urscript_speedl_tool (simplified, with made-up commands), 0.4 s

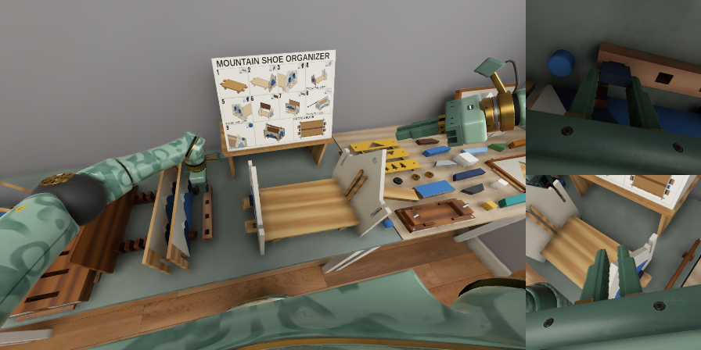R 338 267 343, -63 65 42, 56 0 83, 12. L -235 573 399, -8 100 -2, 20 0 -98, 32. Base. Camera 628, 0 78 62, 100 0 0

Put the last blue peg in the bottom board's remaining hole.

right: speedl(in_tool([0.000, 0.000, 0.000, 0.00, 0.00, 0.00]), a=5)
right: rq_move(228)
left: speedl(in_tool([-0.001, -0.002, -0.018, 0.00, 0.00, 0.00]), a=5)
left: rq_move(183)
set_base([0.000, 0.000, 0.000])
